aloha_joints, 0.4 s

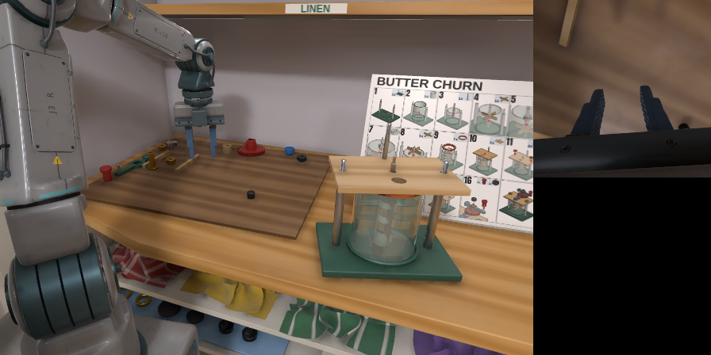R joints -41 20 -54 103 17 67 -39, 512 -28 84, 0 -1 -100, 34 -94 0, 40. Torso joints 393. Base. Camera -259 -333 390, 89 17 -42, 19 -98 0
[-0.709, 0.342, -0.951, 1.793, 0.295, 1.162, -0.681, 0.36, 0.393, 0.000, 0.000, 0.000]

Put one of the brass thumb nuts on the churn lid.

[-0.718, 0.481, -0.855, 1.647, 0.381, 1.188, -0.614, 0.36, 0.393, 0.000, 0.000, 0.000]
